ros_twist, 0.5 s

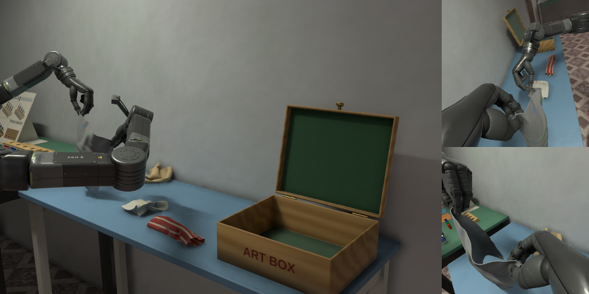R 571 -31 220, -32 66 -68, 88 47 4, 0, tips 17 45 122, 23 56 125, 6 52 123, -10 43 56, -22 42 51. L 550 118 321, -20 -16 -97, -53 85 -3, 0, tips 17 -44 123, 24 -57 126, 6 -50 122, -10 -43 56, -22 -42 51. Base. Camera -424 -1361 615, 75 62 -25, 64 -77 -1

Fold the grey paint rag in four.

right_twist: {linear: {x: 0.038, y: -0.016, z: 0.020}, angular: {x: -0.25, y: -0.11, z: -0.20}}
right_gripper: {position: 0.000}
right_thumb: {thumb_x: 0.000, thumb_y: 0.000, thumb_z: 0.000}
right_index: {index_x: 0.000, index_y: 0.000, index_z: 0.000}
right_middle: {middle_x: 0.000, middle_y: 0.000, middle_z: 0.000}
right_ring: {ring_x: 0.000, ring_y: 0.000, ring_z: 0.000}
right_little: {little_x: 0.000, little_y: 0.000, little_z: 0.000}
left_twist: {linear: {x: 0.046, y: 0.017, z: -0.022}, angular: {x: 0.00, y: -0.05, z: 0.42}}
left_gripper: {position: 0.000}
left_thumb: {thumb_x: 0.000, thumb_y: 0.000, thumb_z: 0.000}
left_index: {index_x: 0.000, index_y: 0.000, index_z: 0.000}
left_middle: {middle_x: 0.000, middle_y: 0.000, middle_z: 0.000}
left_ring: {ring_x: 0.000, ring_y: 0.000, ring_z: 0.000}
left_little: {little_x: 0.000, little_y: 0.000, little_z: 0.000}
cmd_vel: {linear: {x: 0.000, y: 0.000}, angular: {z: 0.000}}
